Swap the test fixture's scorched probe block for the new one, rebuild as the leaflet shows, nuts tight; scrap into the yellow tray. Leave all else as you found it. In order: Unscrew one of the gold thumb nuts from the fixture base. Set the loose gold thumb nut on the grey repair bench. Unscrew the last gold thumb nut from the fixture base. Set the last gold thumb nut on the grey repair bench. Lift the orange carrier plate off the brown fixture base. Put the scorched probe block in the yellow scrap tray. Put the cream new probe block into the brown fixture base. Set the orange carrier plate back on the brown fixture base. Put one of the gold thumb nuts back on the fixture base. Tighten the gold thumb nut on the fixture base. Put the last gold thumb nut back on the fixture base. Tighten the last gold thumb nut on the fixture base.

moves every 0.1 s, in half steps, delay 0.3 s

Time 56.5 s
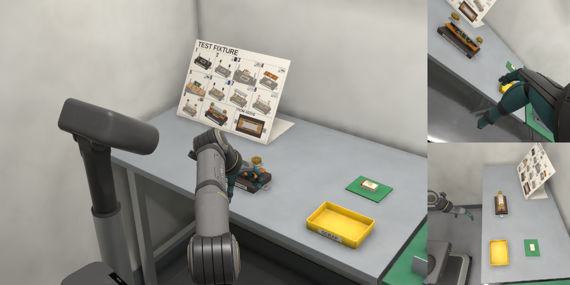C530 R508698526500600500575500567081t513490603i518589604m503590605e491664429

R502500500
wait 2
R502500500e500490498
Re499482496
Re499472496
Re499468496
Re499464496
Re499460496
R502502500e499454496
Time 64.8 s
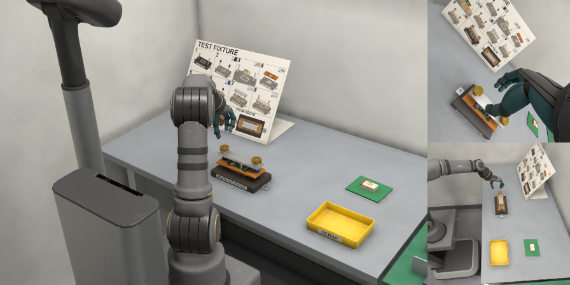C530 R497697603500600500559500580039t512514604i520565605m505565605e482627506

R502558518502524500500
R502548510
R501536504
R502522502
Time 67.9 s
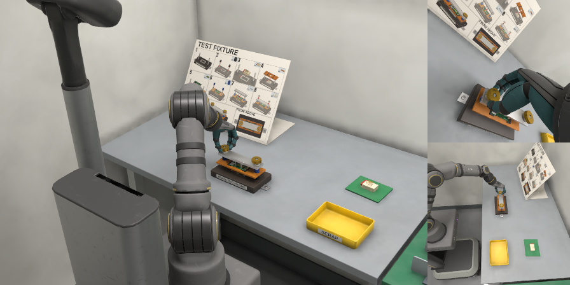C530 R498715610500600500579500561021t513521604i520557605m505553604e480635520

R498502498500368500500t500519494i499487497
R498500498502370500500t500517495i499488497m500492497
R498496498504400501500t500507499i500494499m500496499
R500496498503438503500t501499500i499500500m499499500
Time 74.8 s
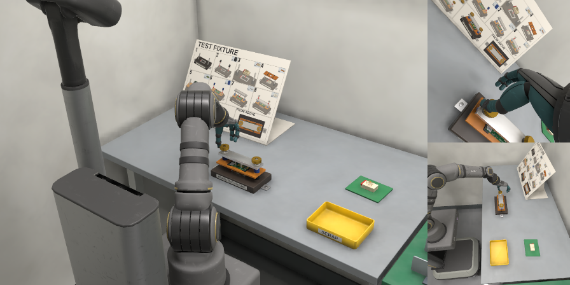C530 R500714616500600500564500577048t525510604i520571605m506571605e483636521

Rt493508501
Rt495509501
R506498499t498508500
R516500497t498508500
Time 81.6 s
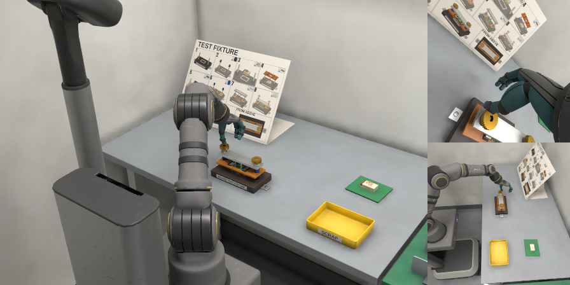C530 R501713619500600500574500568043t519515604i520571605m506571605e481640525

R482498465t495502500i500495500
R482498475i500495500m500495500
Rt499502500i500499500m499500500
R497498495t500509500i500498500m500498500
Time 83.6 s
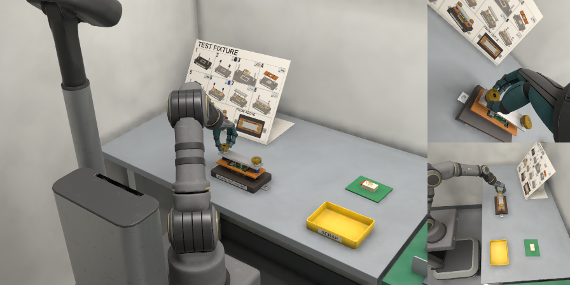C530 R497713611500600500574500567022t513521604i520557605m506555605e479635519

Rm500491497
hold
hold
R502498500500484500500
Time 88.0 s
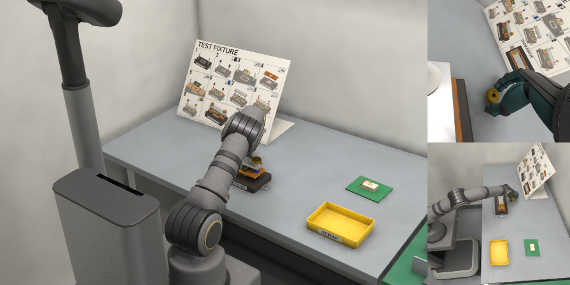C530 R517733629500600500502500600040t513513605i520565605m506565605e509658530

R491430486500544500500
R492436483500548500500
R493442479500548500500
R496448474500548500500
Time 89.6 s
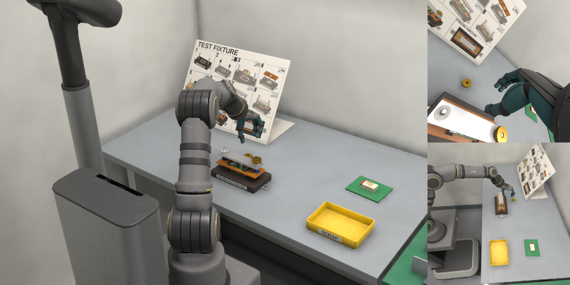C530 R517706609500600501581499559040t513513605i520565605m506565605e483634518

R517532437
R513538456
R509536476
R505530487
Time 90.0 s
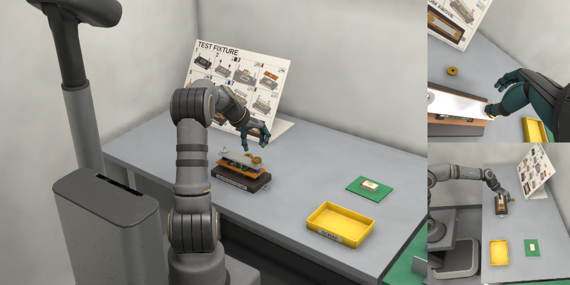C530 R520708595500600501591499541040t513513605i520565605m506565605e481630511

R503520493
hold
hold
hold
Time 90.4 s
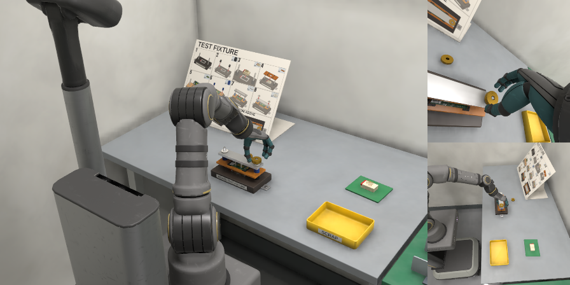C530 R522714591500600500591500541040t513513605i520565605m506565605e481630511

hold
R500500500t500504500i500499500m500498500
R500500498t501512498i500495499m500495499
Rt500506500i500495500m500495500
R500500498t500505500i500495500m500495500
Rt500498500i500496500m500496500
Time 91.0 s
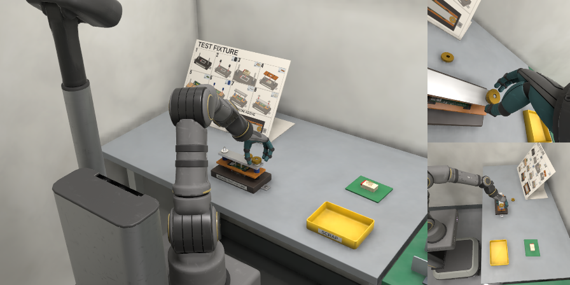C530 R521715591500600500591500541038t513514605i520565605m506565605e481630511

Ri500496500m500495500
Ri500496500m500495500
Ri500496500m500495500
Ri500501500m500497500
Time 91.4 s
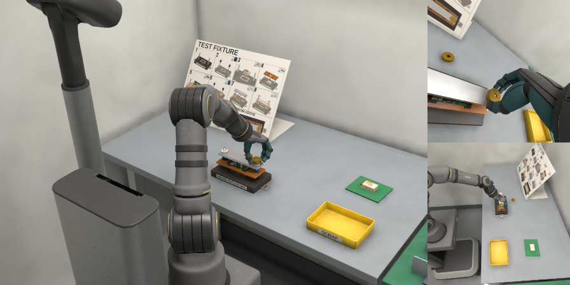C530 R521715591500600500591500541028t513519605i520559605m506559605e481630511

Rt501510498i500496499m500496498
Rt502521495i499491498m499491496
Rt502525492i499488496m499489494
Rm499489495
R502500500500494500500t502524492i498487496m500487495
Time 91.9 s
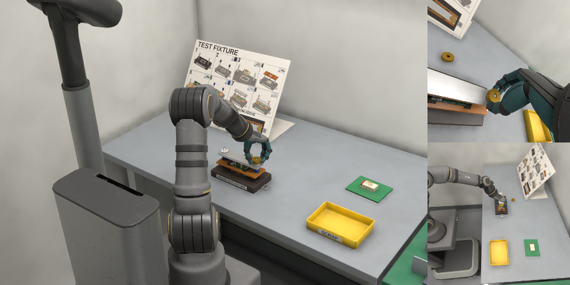C530 R521715591500600500591500541024t513520604i520557605m506555605e481630511

R502500500500458500500t503524492
R502500500500418502500i498487496
R500500500500396502500t503525491
R500500498500394500500t502527490i498486495m499487494
R500500498500400498500i498485495
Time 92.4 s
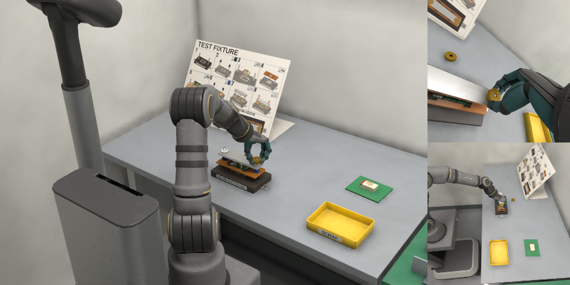C530 R521715591500600500583500556021t513521604i520556605m506554605e483629509

R500502498500406498500
R500502498500408500500m499486494
R500500498502412502500t501521493i498487496m499488495
R500498498502434502500t500508498i499495499m500495499
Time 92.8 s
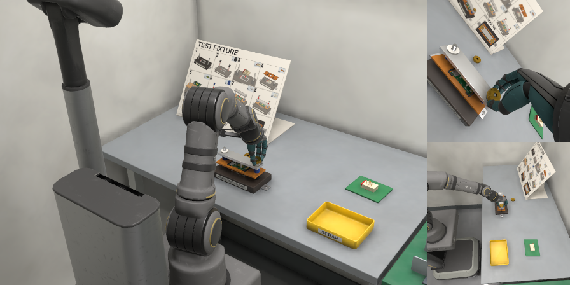C530 R521715591500600499540501591021t514522604i521556605m506554605e492627503

R500498498503460503500t500499500i500501500m500501500
Ri500501500m500501500
Rt500498500i500501500m500501500
Rt500498500i500502500m500502500
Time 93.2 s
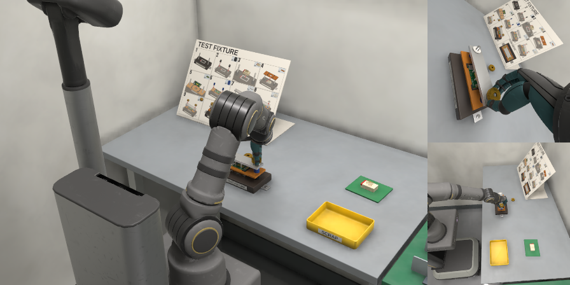C530 R521715591501600500504500600022t514522604i521557605m506555605e503629499

Rt500495500i500504500m500506500
Rt499490500i499511499m500512499
Rt499489500i499511500m500514499
Ri499507500m500509500
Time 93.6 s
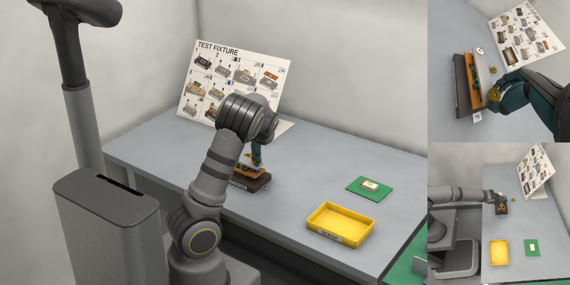C530 R521715591500600500500500600027t514520604i521560605m506558606e507631498

hold
hold
Rm500499500
R501500512
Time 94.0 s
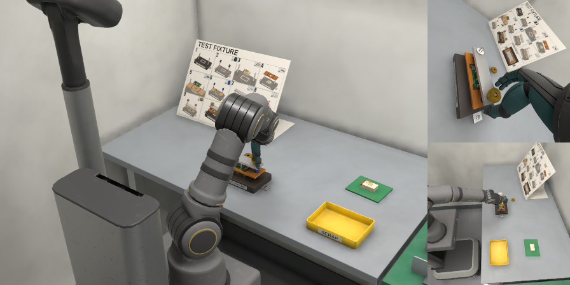C530 R521715591500600500500500600050t513509604i520570605m506571605e507631498

R503500524
R511500532500504500500
R521500532500508500500
R525500529500512500500
R523498530502514500500
R515498532502514498500t499505501
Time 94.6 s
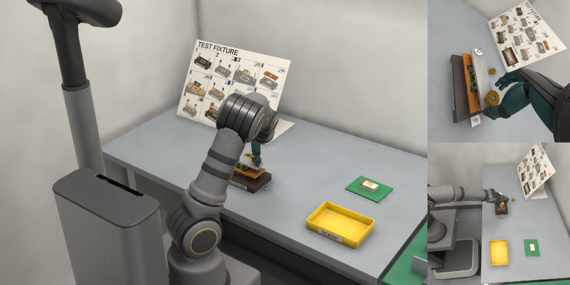C530 R522715594500600500500500600050t513508604i520570605m506571605e507632500

R505498532502514500500
R494500528500514500500t501508501
R482500522500514500500t503509501
R474498514500514500500t505508500
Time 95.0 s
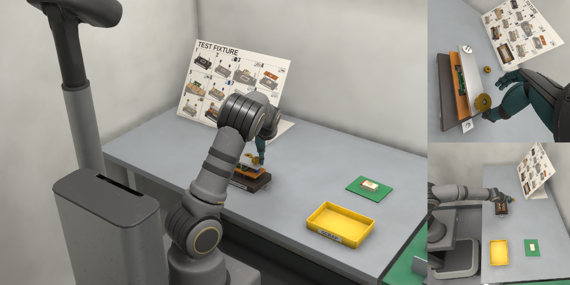C530 R525715598500600500507500600055t511503604i520570605m506571605e507633504

R470498504500514500500t508506500
R471500490500516500500t510502500
R477500478500516500500t510497501
R487502470500516500500t508492501
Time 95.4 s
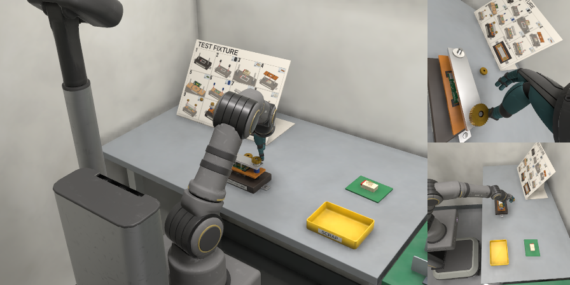C530 R524715602500600500515500599045t506513604i520570605m506571605e503633508

R499502465500514500500t505488501
R513502465500514500500t501485501
R524502468500514500500t497484500
R532500477500514500500t494487500
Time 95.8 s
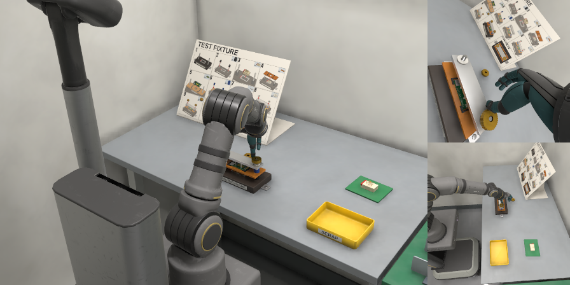C530 R520715600500600500523500597038t519520604i520570605m506571605e498630507

R538500488500514500500t493491499
R537500500500514500500t492496500
R533500511500514500500t491501500
R523498522500514500500t492504500
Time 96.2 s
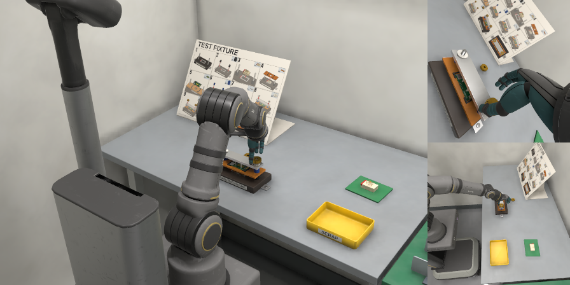C530 R523715596500600500531500595056t521502604i520570605m506571605e497629505

R514498526500514500500t494507500
R502500528500514500500t497508500
R491500526500514500500t500508500
R481500518500514500500t503507501
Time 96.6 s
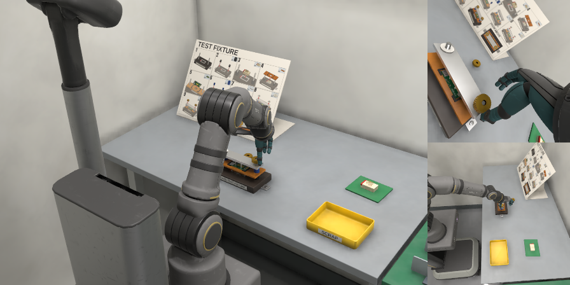C530 R527715597500600500537500593058t511500604i520570605m506571605e497630507

R475498509500514500500t506506501
R471500498500514500500t509504501
R471500488500514500500t512500501
R477500478500516500500t513495501
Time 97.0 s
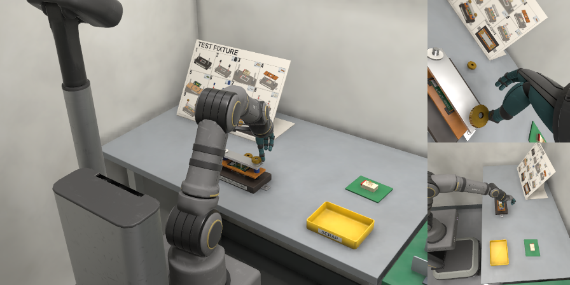C530 R527715601500600500544500590051t504507603i520570605m506571605e495632511

R485502468500516500500t512488502
R498504464500516500500t508484501
R510504461500514500500t502481501
R524502468500514500500t497483500
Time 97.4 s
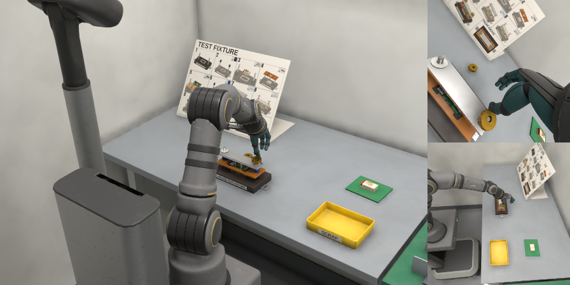C530 R524714601500600500550500587036t512522603i520570605m506571605e490630511

R532502477500514500500t492487500
R536500488498514500500t491493500
R536500498498514500500t490499500
R531500510500514500500t491503500
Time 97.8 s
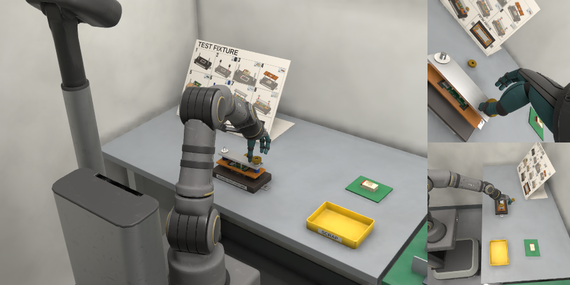C530 R523715596500600501557500582052t524506604i520570605m506571605e487629508

R525500521500514500500t491507500
R512500528500514498500t494509500
R502498528500514498500t499510500
R489498525500514500500t503510500
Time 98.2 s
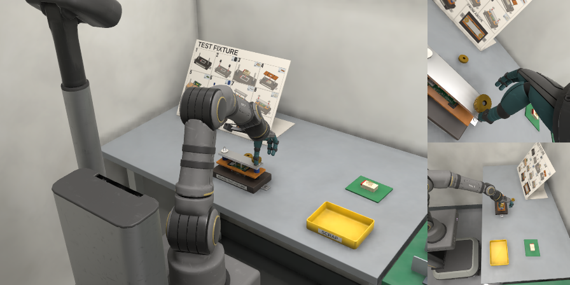C530 R528715594500600500563500577061t514497604i520570605m506571605e488629509

R479498517502514500500t507509501
R473500508502514500500t509506501e485500505
R471500498500516500500t511502501
R472502486500516500500t512496501
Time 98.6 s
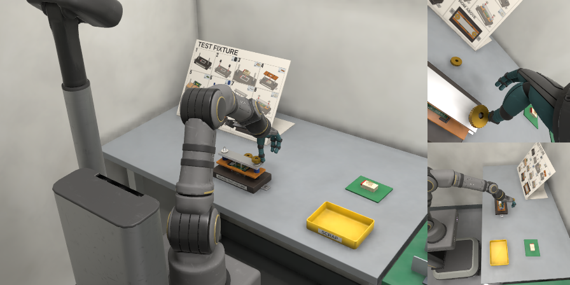C530 R530715598500600499569500572052t504506603i520570605m506571605e487632513

R476504474500516500500t511490502
R487504466500514500500t508485502
R498506462498514500500t502481502
R505504468t496482501
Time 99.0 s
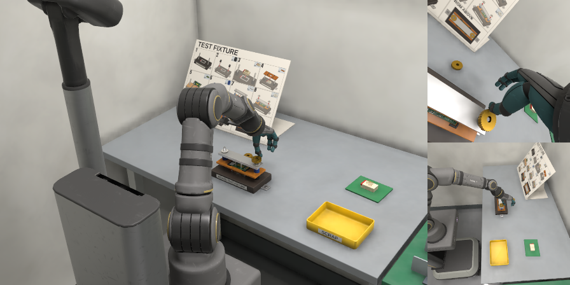C530 R527714599500600500574500567036t511522603i520570605m506571605e485631514

Rt495485500
R506500489500502500500t493492499
Rt492497499
Rt493504500
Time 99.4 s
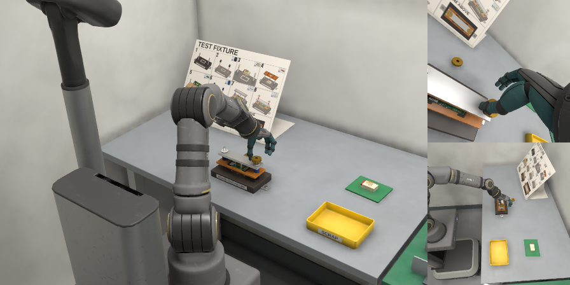C530 R524715595500600500579500561053t523505605i520570605m506571605e482630511

Rt495507500
R505500497t498508501
R515498493t498508500
R525498491t499509500
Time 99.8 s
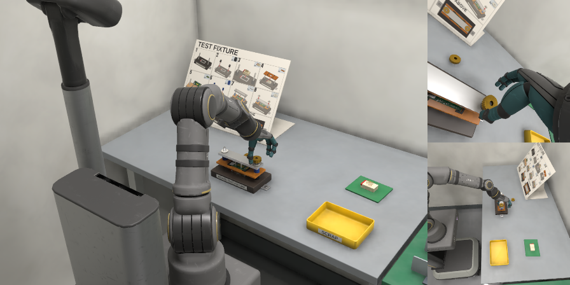C530 R525715594500600500580500560058t515500604i520570605m506571605e482630511

R534498495500502500500t498510500
R536498505t498511500
R532498516500502500500t500512500
R522498524500504500500t502511500
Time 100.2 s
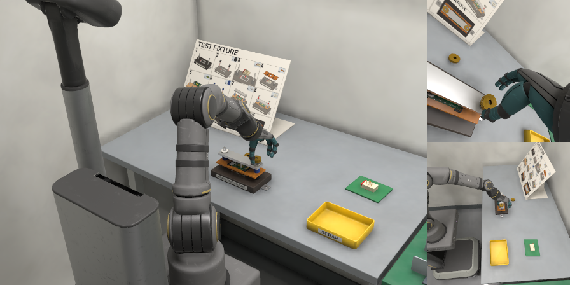C530 R526714593500600500580500560056t514502604i520570605m506571605e483629511

R511498530t504509500
R498500529500504500500
R487500525t504501501
R477500517500504500500t503498501
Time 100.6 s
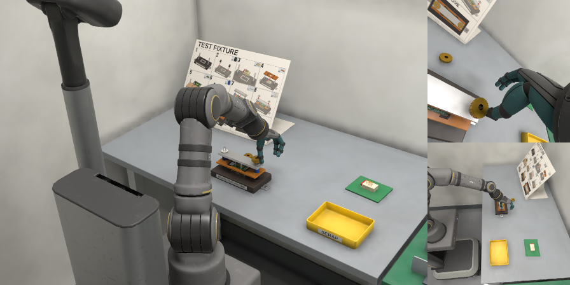C530 R531714594500600500581500559047t509511604i520570605m506571605e484630512

R471500508t503495501
R471500496500504500500t503493501
R474502485t503489500
R480502474500504500500t501486500
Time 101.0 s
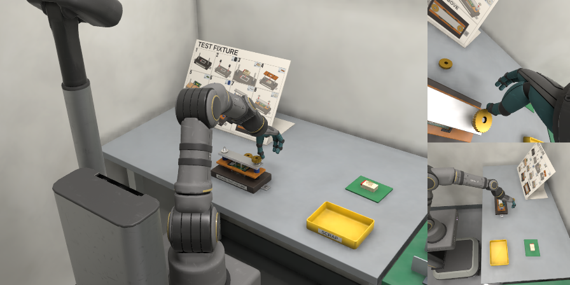C530 R529714598500600500582500557040t512518604i520570605m506571605e484632515

R490504465t498483500
R504502462500504500500t493483500
R517502466t491486500
R529500473500504500500t490492499
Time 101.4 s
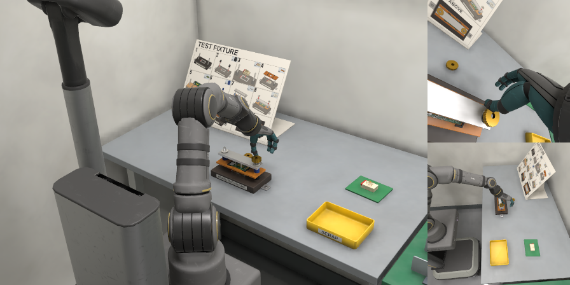C530 R525714598500600500583500556040t520518604i520570605m506571605e482631514

R534500485t489499499
R535500499500504500500t493503500
R531500510t495505500
R523500520500502500500t499506500
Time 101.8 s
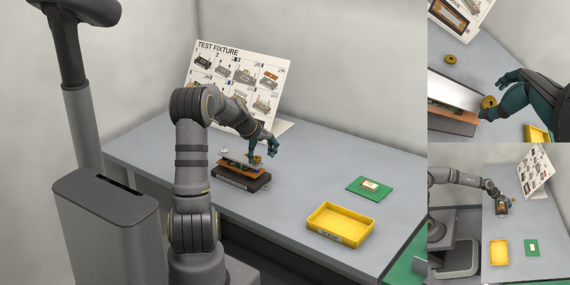C530 R527714592500600500584500554060t514498604i520570605m506571605e482630511

R512498526500504500500t501507500
R500498529t503507501
R487498527500504500500t505506501
R478500523t508505501
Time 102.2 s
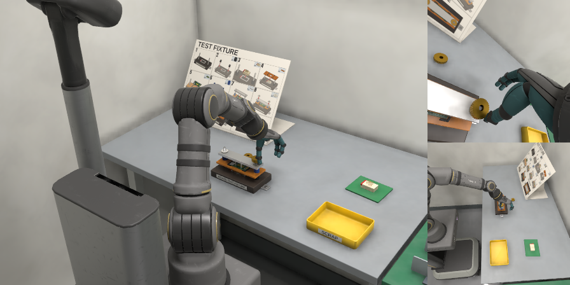C530 R531714593500600500585500553056t507502604i520570605m506571605e483631513

R470500515500504500500t510502501
R466502503t512498501
R467502489500504500500t512493501
R473504477500504500500t510487501
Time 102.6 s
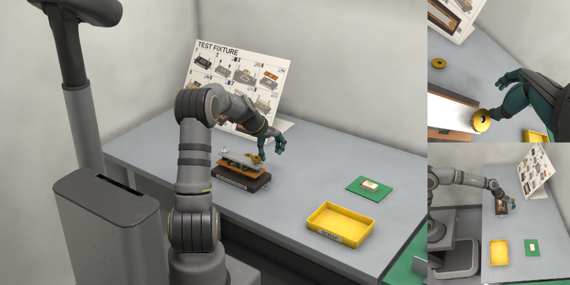C530 R531714597500600500586500552046t504512603i520570605m506571605e483633516

R483504467500504500500t505483501
R488504462500504500500t494494501i500495500m500495500
R479500461t490500501
R474500467t489505500i500495500m500495500
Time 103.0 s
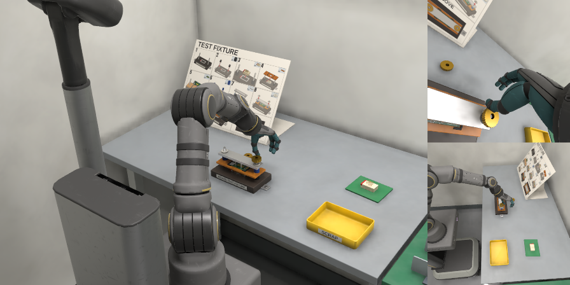C530 R526714597500600500587500550040t522518604i520570605m506571605e481631514

R480498476t490500500i500498500
Rt495504500i500499500
Rt499511498i500494499m499494498
Rt500514498i500493499m499493498
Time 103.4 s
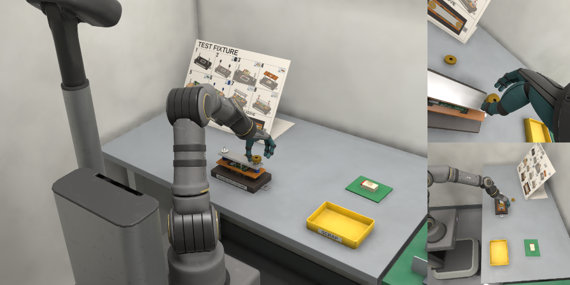C530 R522714592500600500587500549040t516513605i520566605m506566605e479629510

Rt500502500i500497500m500496500
Rt500497501i500497501m500497502
Ri500497501m500497502
Ri500496500m500496500
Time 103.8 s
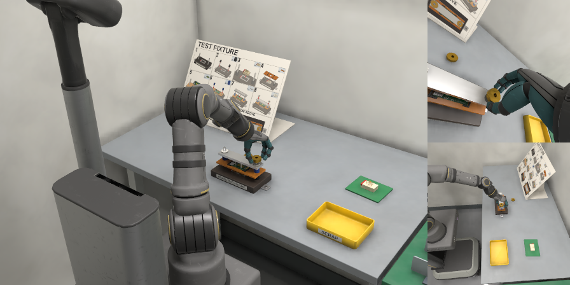C530 R521714591500600500587500549027t513520604i520560605m505560604e479629510

Ri500494500m500494500
Rt500499500i500499500m500494500
Rm500495500
R500500500t500507499i500496499m500498499
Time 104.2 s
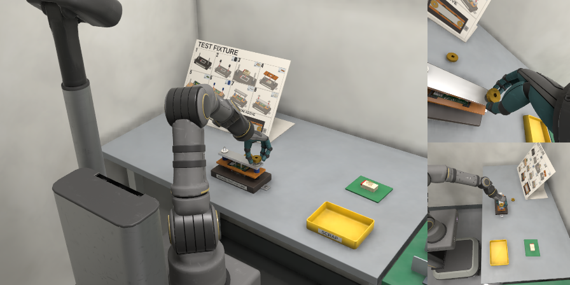C530 R521714591500600500587500549028t513517605i520558606m505557606e479629510

Rt501515497i499492498m500495497
Rt501521494i499489496m500492495
Rt501513497i499492498m500494497
hold
